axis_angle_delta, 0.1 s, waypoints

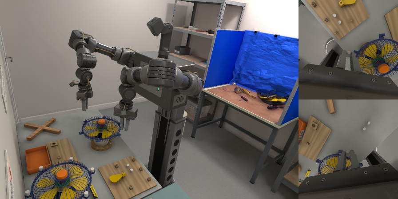R 475 -173 183, 0 0 -100, -75 -67 0, 14. L 396 122 183, 0 -1 -100, 55 -83 1, 14. Base. Camera 927 823 768, -63 -65 -42, -75 66 11

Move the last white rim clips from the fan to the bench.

right position: -3.1 -4.7 -2.2; rotation: 0.00 0.00 -1.00 16.5; gripper: 0.0
left position: 2.4 4.8 -2.1; rotation: 0.03 0.00 1.00 16.5; gripper: 0.0
base: 0.0 0.0 0.0
